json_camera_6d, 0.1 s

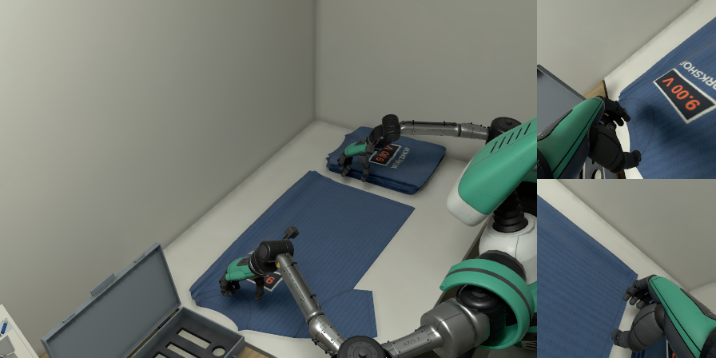R 270 -12 2065, 3 82 57, -84 -29 46, 51, tips 15 14 124, 21 80 125, 4 80 125, -13 81 122, -28 83 109. L -55 284 1651, 4 82 58, 84 28 -46, 51, tips 15 -14 124, 21 -80 125, 4 -80 125, -12 -81 122, -27 -83 109. Base. Camera 1255, -4 -82 -57
{"right": {"position": [0.270, -0.012, 2.065], "rotation": [-0.543, 0.491, -0.681, -0.839, -0.288, 0.461], "gripper": 0.051, "thumb": [0.015, 0.014, 0.124], "index": [0.021, 0.080, 0.125], "middle": [0.004, 0.080, 0.125], "ring": [-0.013, 0.081, 0.122], "little": [-0.028, 0.083, 0.109]}, "left": {"position": [-0.055, 0.284, 1.651], "rotation": [0.538, -0.504, 0.676, 0.842, 0.284, -0.458], "gripper": 0.051, "thumb": [0.015, -0.014, 0.124], "index": [0.021, -0.080, 0.125], "middle": [0.004, -0.080, 0.125], "ring": [-0.012, -0.081, 0.122], "little": [-0.027, -0.083, 0.109]}, "base": [0.000, 0.000, 0.000]}

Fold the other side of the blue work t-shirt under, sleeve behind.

{"right": {"position": [0.301, 0.009, 2.055], "rotation": [-0.542, 0.490, -0.683, -0.840, -0.281, 0.465], "gripper": 0.056, "thumb": [0.015, 0.012, 0.124], "index": [0.021, 0.082, 0.125], "middle": [0.004, 0.082, 0.125], "ring": [-0.013, 0.082, 0.122], "little": [-0.028, 0.085, 0.109]}, "left": {"position": [-0.023, 0.305, 1.643], "rotation": [0.539, -0.506, 0.673, 0.841, 0.278, -0.464], "gripper": 0.056, "thumb": [0.015, -0.012, 0.124], "index": [0.021, -0.082, 0.125], "middle": [0.004, -0.082, 0.125], "ring": [-0.012, -0.082, 0.122], "little": [-0.028, -0.084, 0.109]}, "base": [0.000, 0.000, 0.000]}
